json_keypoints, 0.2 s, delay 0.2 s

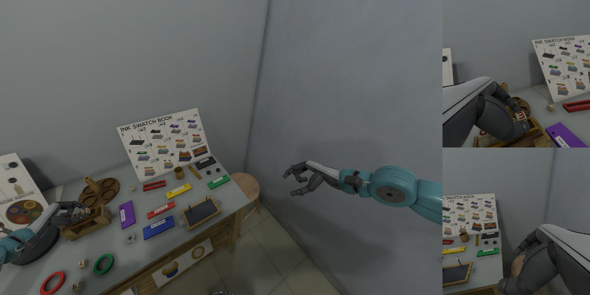R 409 -235 248, 0 67 -74, 100 0 0, 33, tips 15 14 124, 15 80 126, 6 43 74. L 401 511 109, 49 -44 -76, -84 -48 -26, 8, tips 16 -30 124, 15 -62 125, 6 -45 63. Base. Camera 123 -2 653, 76 -2 -65, -2 -100 0
{"right": {"points": [408.9, -315.3, 337.3, 382.6, -235.0, 248.1, 435.8, -235.2, 248.1], "thumb": [15.4, 13.5, 124.3], "index": [15.1, 79.9, 125.6], "middle": [6.1, 43.5, 73.9]}, "left": {"points": [342.9, 563.1, 199.5, 389.3, 504.0, 104.9, 413.1, 517.6, 112.4], "thumb": [15.7, -29.9, 124.2], "index": [15.5, -61.6, 125.3], "middle": [6.2, -45.2, 62.9]}, "base": [0.0, 0.0, 0.000]}

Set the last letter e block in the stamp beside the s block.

{"right": {"points": [408.8, -315.3, 337.3, 382.4, -235.0, 248.1, 436.0, -235.2, 248.1], "thumb": [15.7, 13.0, 124.2], "index": [15.2, 79.9, 125.6], "middle": [6.1, 43.6, 73.7]}, "left": {"points": [345.8, 564.2, 196.0, 391.1, 505.2, 101.4, 408.1, 514.9, 105.5], "thumb": [17.2, -43.7, 120.3], "index": [17.3, -49.8, 121.5], "middle": [6.1, -45.4, 63.1]}}
